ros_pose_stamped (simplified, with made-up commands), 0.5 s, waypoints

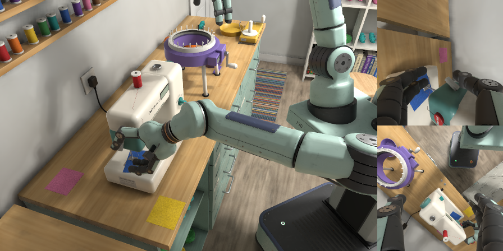R 459 -400 461, 0 0 -100, 0 100 0, 152, tips 0 -92 177, 15 90 178, -15 90 178. L 840 -187 172, 61 -49 -62, 44 -44 78, 58, tips 0 41 177, 15 -39 178, -15 -39 178. Camera 909 455 807, -29 -70 -65, -91 42 -4
right_pose: {position: {x: 0.4587, y: -0.3999, z: 0.4614}, orientation: {x: -0.001, y: -1.000, z: 0.000, w: 0.000}}
right_gripper: {position: 0.1523}
right_thumb: {thumb_x: 0.0000, thumb_y: -0.0918, thumb_z: 0.1767}
right_index: {index_x: 0.0152, index_y: 0.0901, index_z: 0.1782}
right_middle: {middle_x: -0.0152, middle_y: 0.0901, middle_z: 0.1782}
left_pose: {position: {x: 0.8397, y: -0.1867, z: 0.1725}, orientation: {x: 0.825, y: 0.362, z: 0.204, w: 0.384}}
left_gripper: {position: 0.0577}
left_thumb: {thumb_x: 0.0000, thumb_y: 0.0408, thumb_z: 0.1766}
left_index: {index_x: 0.0152, index_y: -0.0394, index_z: 0.1780}
left_middle: {middle_x: -0.0152, middle_y: -0.0394, middle_z: 0.1782}

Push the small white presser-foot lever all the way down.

right_pose: {position: {x: 0.4586, y: -0.3990, z: 0.4622}, orientation: {x: 0.000, y: -1.000, z: 0.000, w: 0.000}}
left_pose: {position: {x: 0.7869, y: -0.1283, z: 0.2321}, orientation: {x: 0.825, y: 0.362, z: 0.204, w: 0.384}}
left_gripper: {position: 0.0766}
left_thumb: {thumb_x: 0.0000, thumb_y: 0.0509, thumb_z: 0.1766}
left_index: {index_x: 0.0152, index_y: -0.0487, index_z: 0.1780}
left_middle: {middle_x: -0.0152, middle_y: -0.0488, middle_z: 0.1783}
